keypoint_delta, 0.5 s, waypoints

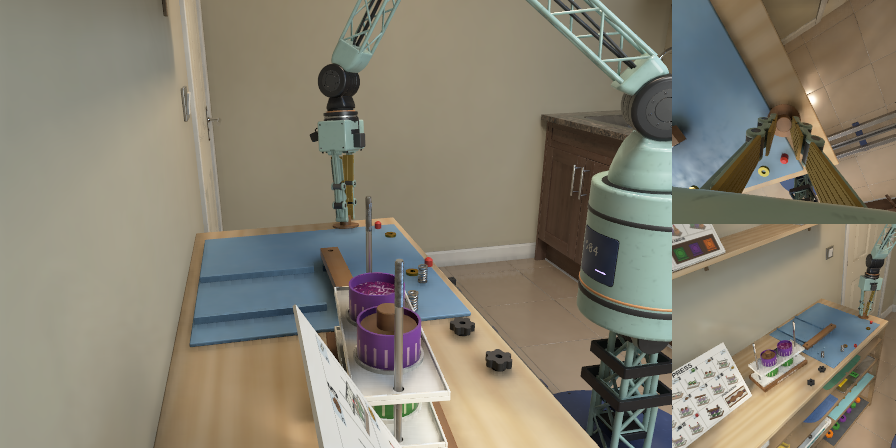R 12 440 1408, 2 99 -15, 44 13 89, 28. Camera 486, -1 32 95, 100 3 0

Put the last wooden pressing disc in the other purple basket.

R503472483504502509497499494
